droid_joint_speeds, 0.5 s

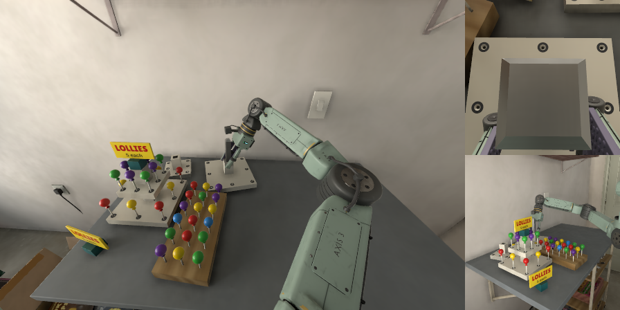R joints 22 102 -80 74 -53 92 -67, 728 265 91, -29 41 -87, 82 57 0, 37. Torso joints 582. Base. Camera 239 35 472, 77 33 -54, 39 -92 0

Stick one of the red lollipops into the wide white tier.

[-0.01, -0.01, 0.00, -0.01, 0.00, 0.00, 0.00, 0.59, 0.000, 0.000, 0.000, 0.000]
